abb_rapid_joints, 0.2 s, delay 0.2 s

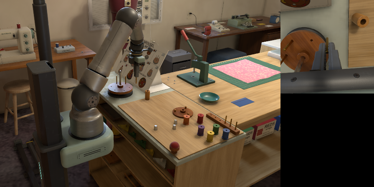R joints -11 35 35 94 -23 57 53, 480 319 139, 0 0 -100, 0 -100 0, 5. Torso joints 565. Base. Camera -342 -1039 786, 48 76 -44, 85 -52 3
MoveAbsJ [-11.3,35.4,34.6,94.5,-23.2,57.4,53.5], vmax, fine, tool0;
g_MoveTo 4.7;
Set_torso [564.9];
Set_base [0.0,0.0,0.0];

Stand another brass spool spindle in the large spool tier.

MoveAbsJ [-17.8,38.7,33.2,92.4,-24.4,56.2,58.8], vmax, fine, tool0;
g_MoveTo 0.0;
Set_base [0.0,0.2,0.0];
